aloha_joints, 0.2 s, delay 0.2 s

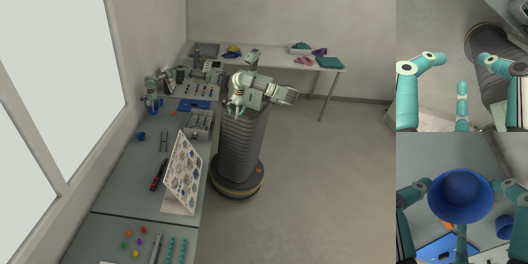R joints 107 75 -111 64 -118 106 -93, 431 -651 107, 0 0 -100, -67 -74 0, 92, tips 0 -56 147, 46 26 146, -46 26 146. L joints 122 25 -89 94 -105 127 -62, 440 93 344, 0 0 -100, 0 -100 0, 54, tips 0 35 146, 30 -17 146, -30 -17 146. Torso joints 325. Base. Camera 1548 558 1143, -65 -44 -63, -57 82 2
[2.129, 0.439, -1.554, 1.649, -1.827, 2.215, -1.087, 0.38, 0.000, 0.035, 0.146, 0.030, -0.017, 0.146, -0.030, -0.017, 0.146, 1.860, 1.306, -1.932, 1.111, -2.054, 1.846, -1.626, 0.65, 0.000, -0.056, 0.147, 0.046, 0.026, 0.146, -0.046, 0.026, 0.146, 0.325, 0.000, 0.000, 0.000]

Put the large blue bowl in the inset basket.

[2.129, 0.439, -1.553, 1.649, -1.827, 2.215, -1.087, 0.38, 0.000, 0.035, 0.146, 0.030, -0.017, 0.146, -0.030, -0.017, 0.146, 1.904, 1.316, -1.936, 1.166, -2.089, 1.898, -1.625, 0.54, 0.000, -0.049, 0.146, 0.037, 0.021, 0.146, -0.036, 0.021, 0.146, 0.325, 0.000, 0.000, 0.000]
